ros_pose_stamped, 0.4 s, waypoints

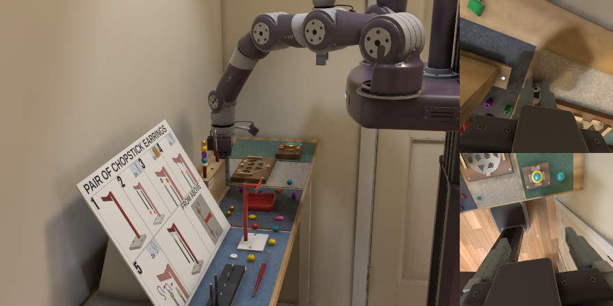R 238 -338 1127, 0 0 -100, 0 -100 0, 94. L 494 -85 825, 0 -1 -100, 17 -99 1, 14. Base. Camera 117 1372 1389, 23 -92 -31, -97 -23 -2
right_pose: {position: {x: 0.2384, y: -0.3380, z: 1.1273}, orientation: {x: 1.000, y: 0.000, z: -0.002, w: 0.002}}
right_gripper: {position: 0.0940}
left_pose: {position: {x: 0.4937, y: -0.0851, z: 0.8251}, orientation: {x: 0.996, y: 0.084, z: 0.001, w: 0.005}}
left_gripper: {position: 0.0143}
base: {forward: 0.0000, left: 0.0000, turn_left: 0.000}

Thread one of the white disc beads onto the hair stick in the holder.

right_pose: {position: {x: 0.2383, y: -0.3380, z: 1.1274}, orientation: {x: 1.000, y: 0.000, z: -0.002, w: 0.003}}
left_pose: {position: {x: 0.4946, y: -0.0856, z: 0.9045}, orientation: {x: 0.996, y: 0.084, z: 0.000, w: 0.004}}
left_gripper: {position: 0.0000}
base: {forward: 0.0002, left: 0.0000, turn_left: 0.000}
